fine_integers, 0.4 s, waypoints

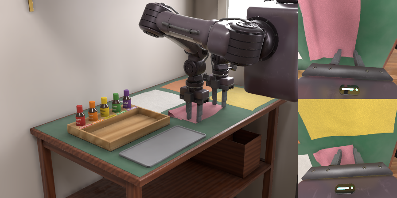R 412 -215 16, 0 0 -100, -100 5 0, 36. L 402 -16 13, 0 1 -100, -100 4 0, 38. Base. Camera -446 1172 598, 64 -70 -33, -74 -67 -3
41250,-21454,1605,-21690,22690,5,3619,40248,-1645,1317,-21742,22632,67,3795,0,0,0

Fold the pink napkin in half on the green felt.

41368,-21522,1382,-21684,22699,27,3019,40326,-1633,1054,-21753,22616,76,2993,3,2,1
